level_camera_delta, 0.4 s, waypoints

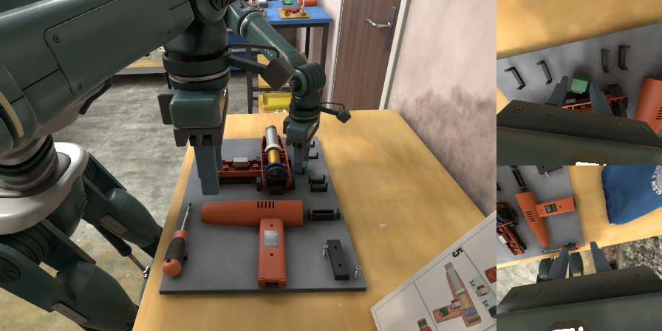R -55 243 336, 0 100 0, -1 0 -100, 41. L 113 457 664, 0 100 0, -42 0 -91, 41. Base. Camera 497, -2 57 82, 100 4 0

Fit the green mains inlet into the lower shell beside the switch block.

R500500500 L500501500500500500474 B500500500
